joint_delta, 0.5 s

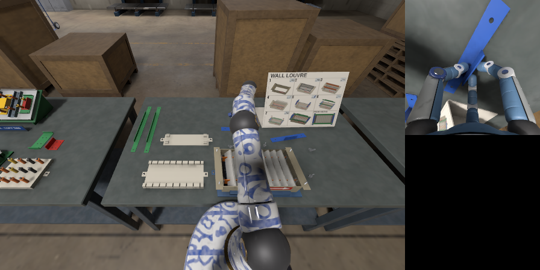R joints -6 69 -38 44 36 76 -20, 694 -76 877, 0 1 -100, 100 0 0, 19, tips 0 -17 147, 15 9 147, -15 9 147. Torso joints 525. Base. Head 0 49. Camera 18 151 1547, 66 0 -75, 0 -100 0

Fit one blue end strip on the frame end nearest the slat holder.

R500500500500500500500481t500509500i491495500m510495500 B500500500
